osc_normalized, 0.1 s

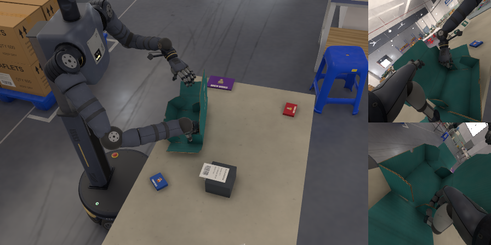R 534 -115 39, 15 1 -99, -3 100 0, 0, tips 19 36 105, 19 50 107, 7 46 61, -10 43 56, -22 42 51. L 459 108 191, 24 -29 -93, -59 71 -38, 96, tips 15 36 106, 21 -130 107, 4 -131 108, -13 -131 104, -31 -125 84. Base. Camera 734 -1204 1264, -15 69 -71, 99 14 -7

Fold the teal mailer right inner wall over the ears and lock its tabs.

[0.000, 0.000, 0.000, 0.000, 0.000, 0.000, 0.99, 0.000, 0.000, 0.000, 0.000, 0.000, 0.000, 0.000, 0.000, 0.000, 0.000, 0.000, 0.000, 0.000, 0.000, 0.000, -0.025, -0.025, -0.006, 0.009, 0.003, 0.115, -1.00, 0.000, 0.000, 0.000, 0.000, 0.000, 0.000, 0.000, 0.000, 0.000, 0.000, 0.000, 0.000, 0.000, 0.000, 0.000, 0.000, 0.000, 0.000]
